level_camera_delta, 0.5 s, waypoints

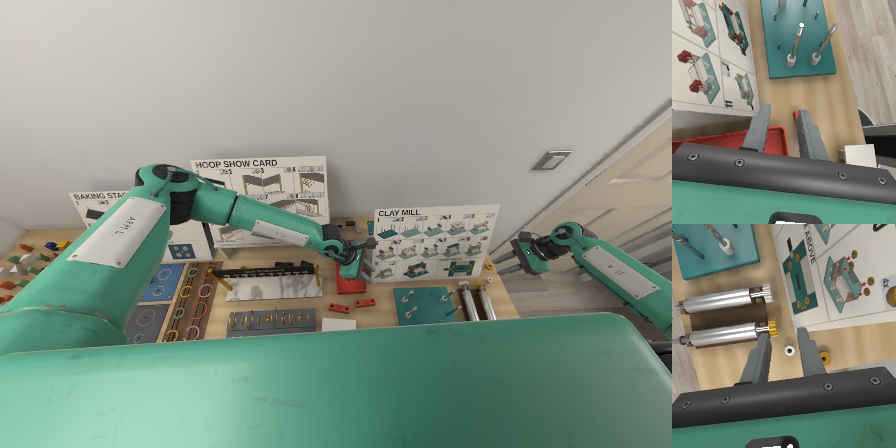R 554 706 321, -41 91 1, 2 0 100, 30. L 108 683 283, 61 78 -15, -24 1 -97, 30. Base. Camera 836, 0 82 58, 100 0 0

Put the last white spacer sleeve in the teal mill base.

R530539501500544501500 L500500500 B500500500
